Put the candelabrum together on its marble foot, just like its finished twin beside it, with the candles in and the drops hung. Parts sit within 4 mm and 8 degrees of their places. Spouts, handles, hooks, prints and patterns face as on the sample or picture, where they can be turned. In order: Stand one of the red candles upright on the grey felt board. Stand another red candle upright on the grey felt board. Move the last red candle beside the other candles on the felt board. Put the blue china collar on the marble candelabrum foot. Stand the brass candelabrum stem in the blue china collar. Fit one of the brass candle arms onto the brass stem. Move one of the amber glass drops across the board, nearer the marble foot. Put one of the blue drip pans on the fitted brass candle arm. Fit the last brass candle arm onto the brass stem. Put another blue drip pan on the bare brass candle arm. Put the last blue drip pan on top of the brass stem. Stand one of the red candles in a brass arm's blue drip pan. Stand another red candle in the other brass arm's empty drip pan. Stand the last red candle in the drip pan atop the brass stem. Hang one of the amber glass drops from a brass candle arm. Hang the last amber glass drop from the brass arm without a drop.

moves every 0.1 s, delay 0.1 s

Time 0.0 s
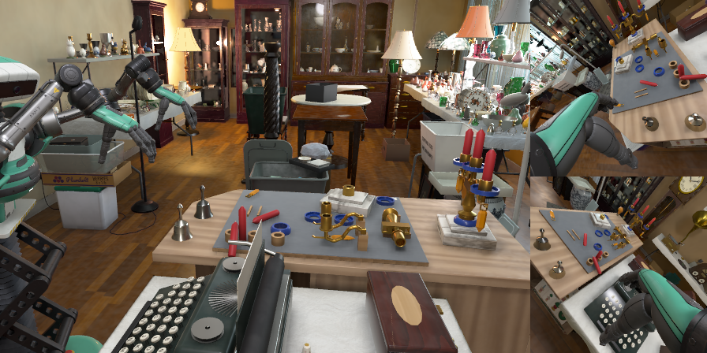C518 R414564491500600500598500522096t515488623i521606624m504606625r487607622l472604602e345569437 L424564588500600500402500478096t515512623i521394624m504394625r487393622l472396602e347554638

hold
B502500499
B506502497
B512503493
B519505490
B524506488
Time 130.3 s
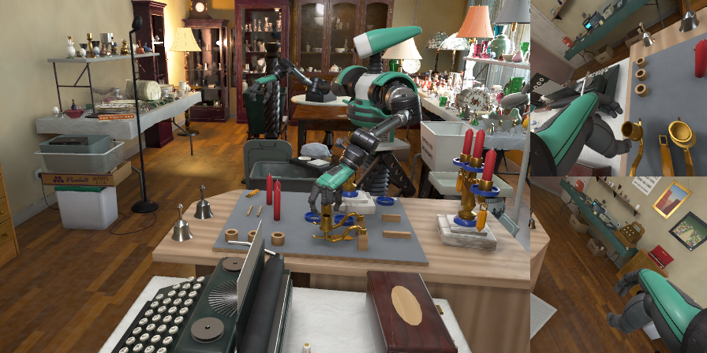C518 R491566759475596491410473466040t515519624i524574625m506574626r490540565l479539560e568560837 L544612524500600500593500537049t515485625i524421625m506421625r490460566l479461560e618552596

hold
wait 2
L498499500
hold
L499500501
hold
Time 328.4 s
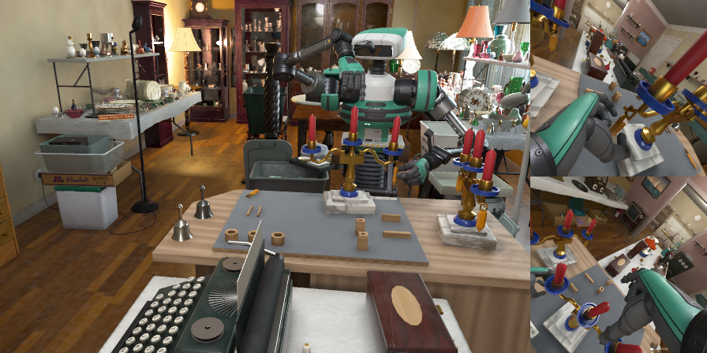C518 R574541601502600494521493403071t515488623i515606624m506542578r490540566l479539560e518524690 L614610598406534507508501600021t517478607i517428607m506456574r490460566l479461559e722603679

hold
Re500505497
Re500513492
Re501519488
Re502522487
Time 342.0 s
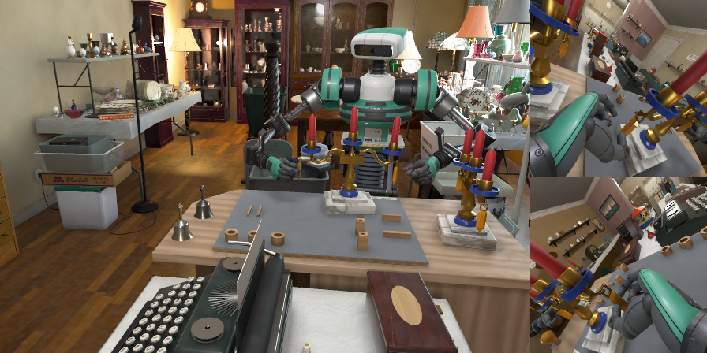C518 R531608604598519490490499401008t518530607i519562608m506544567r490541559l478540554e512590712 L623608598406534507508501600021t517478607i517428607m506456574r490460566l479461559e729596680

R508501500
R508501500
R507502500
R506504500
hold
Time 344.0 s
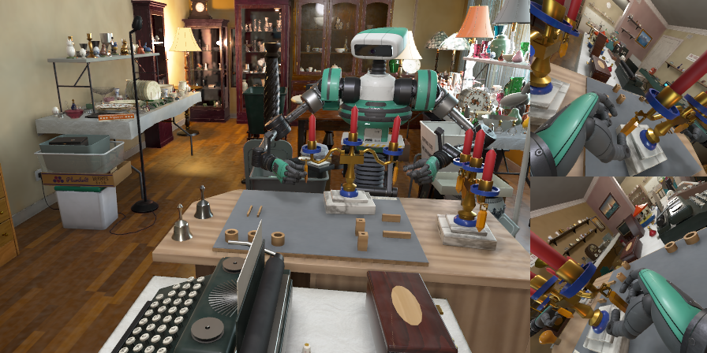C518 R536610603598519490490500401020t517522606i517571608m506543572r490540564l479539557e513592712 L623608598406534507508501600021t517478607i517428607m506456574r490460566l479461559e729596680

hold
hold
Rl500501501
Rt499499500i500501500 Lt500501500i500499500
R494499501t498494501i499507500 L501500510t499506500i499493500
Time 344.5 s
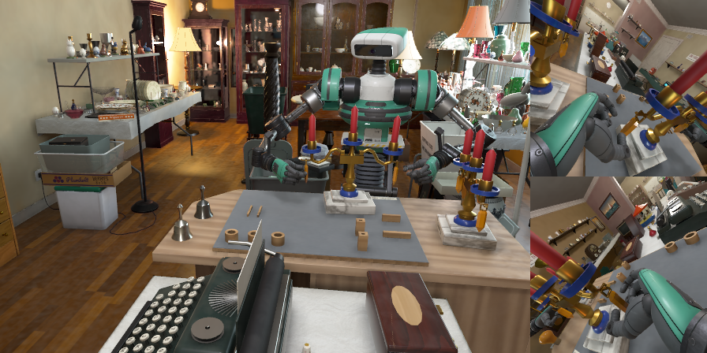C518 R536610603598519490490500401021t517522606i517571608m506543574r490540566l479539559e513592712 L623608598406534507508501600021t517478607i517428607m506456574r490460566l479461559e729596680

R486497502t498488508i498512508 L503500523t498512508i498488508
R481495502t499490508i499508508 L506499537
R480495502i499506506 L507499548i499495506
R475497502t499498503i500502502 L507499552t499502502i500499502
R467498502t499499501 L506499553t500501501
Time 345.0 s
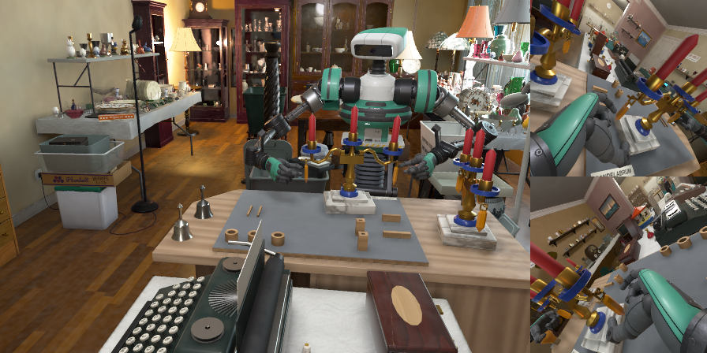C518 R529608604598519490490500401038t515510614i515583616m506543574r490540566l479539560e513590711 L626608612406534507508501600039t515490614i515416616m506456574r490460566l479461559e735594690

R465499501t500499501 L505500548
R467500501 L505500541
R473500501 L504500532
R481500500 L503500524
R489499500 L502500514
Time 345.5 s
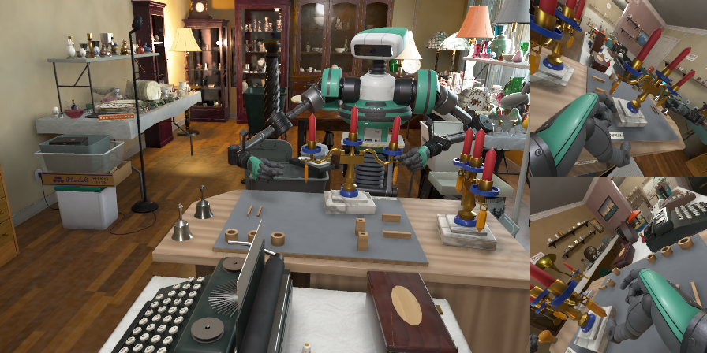C518 R512608605598519490490499401040t515509616i515584616m506543574r490540566l479539560e514585700 L628608636406534507508501600040t515491615i515416616m506456574r490460566l479461559e740590712

hold
R499500500
hold
hold
hold
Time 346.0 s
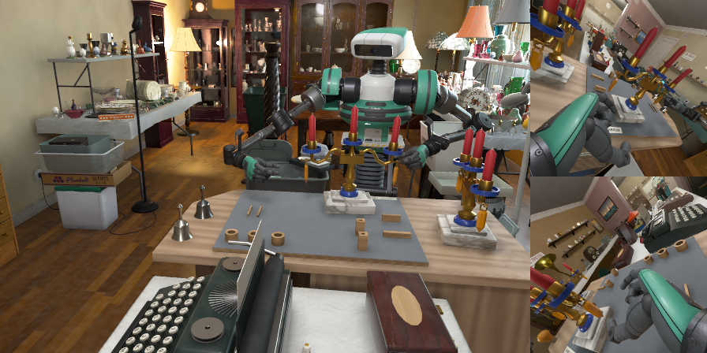C518 R509608605598519490490499401040t515509616i515584616m506543574r490540566l479539560e515583697 L629608640406534507508501600040t515491615i515416616m506456574r490460566l479461559e741588715

hold
hold
hold
hold
hold
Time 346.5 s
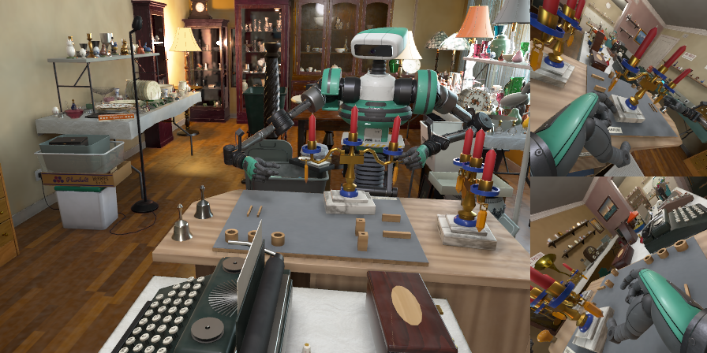C518 R509608605598519490490499401040t515509616i515584616m506543574r490540566l479539560e515583697 L629608640406534507508501600040t515491615i515416616m506456574r490460566l479461559e741588715

hold
hold
hold
hold
hold
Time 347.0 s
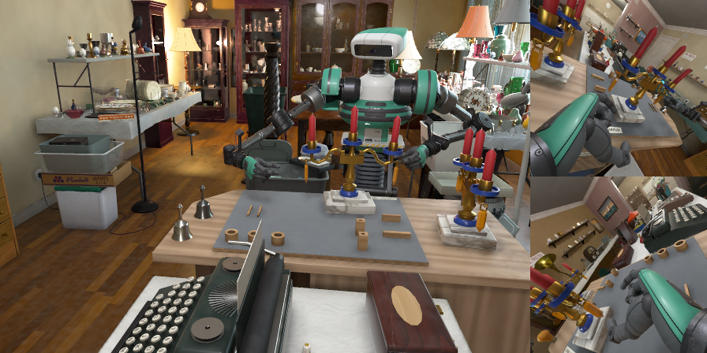C518 R509608605598519490490499401040t515509616i515584616m506543574r490540566l479539560e515583697 L629608640406534507508501600040t515491615i515416616m506456574r490460566l479461559e741588715

done
